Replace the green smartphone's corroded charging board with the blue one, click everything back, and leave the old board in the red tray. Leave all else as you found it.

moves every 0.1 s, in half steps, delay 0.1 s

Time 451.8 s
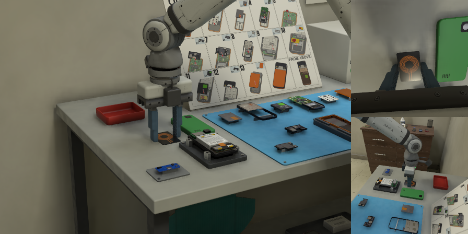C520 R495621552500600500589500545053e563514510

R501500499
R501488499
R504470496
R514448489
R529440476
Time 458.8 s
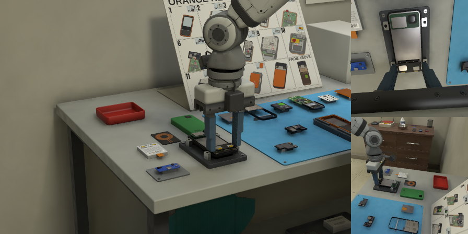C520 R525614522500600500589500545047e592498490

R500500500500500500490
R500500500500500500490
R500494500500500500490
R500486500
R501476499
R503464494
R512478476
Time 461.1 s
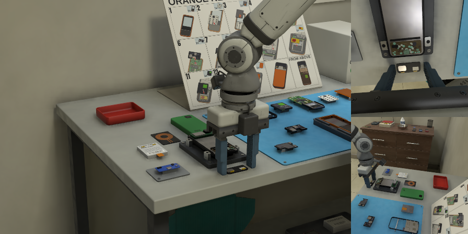C520 R530621511500600500589500545056e594498487

R497468503
R495442514
R486434528
R476456544
R474490553
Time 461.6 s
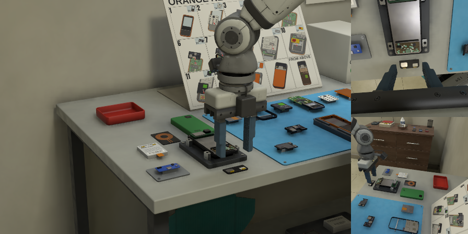C520 R529611514500600500589500545051e599497485

R481518540
R490528519
R496526504
R499520501
hold
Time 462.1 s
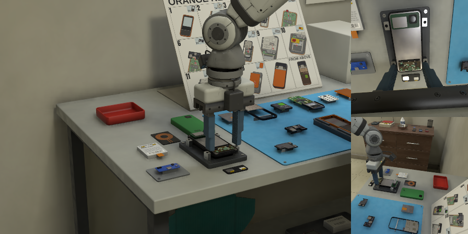C520 R525614522500600500589500545051e592499490

hold
R501502499500500500460
R501502499500500500460
R501502499500500500460
R500502500499500499460
R500502500499500499490
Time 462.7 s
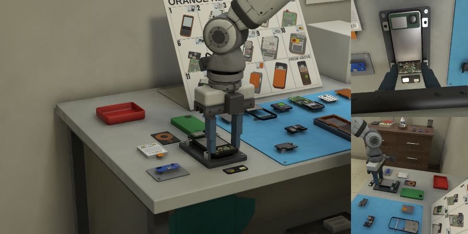C520 R525615522500600500589500545045e591499490

R500502500500500500490
R500500500500500500490
R500492500
R500484500
R499476501
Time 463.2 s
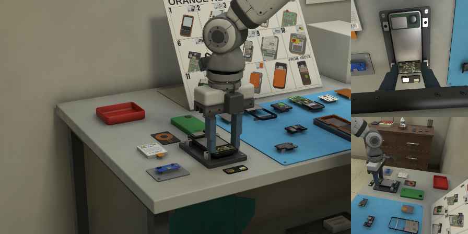C520 R525614522500600500589500546045e592499490

R492474509
R473478530
R454486553
R436492571
R429496579
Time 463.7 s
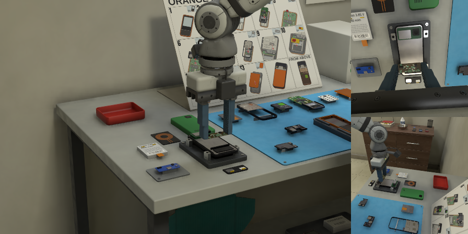C520 R518609529500600499589500546045e586500494

R425500583
R425500583
R426500584
R426500584
R425500583
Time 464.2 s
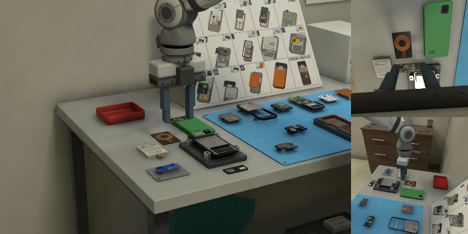C520 R500608549500600499589500545045e571508505

R425500583
R425500583
R427500583
R430500577
R436500571
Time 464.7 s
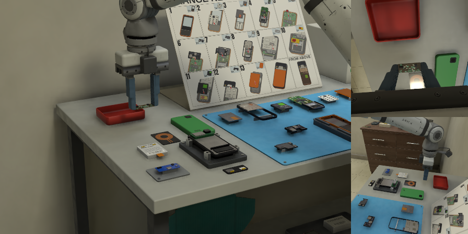C520 R479608572501600499589500546045e551528522

R446504561
R457506547
R472508531
R482510519
R492506509
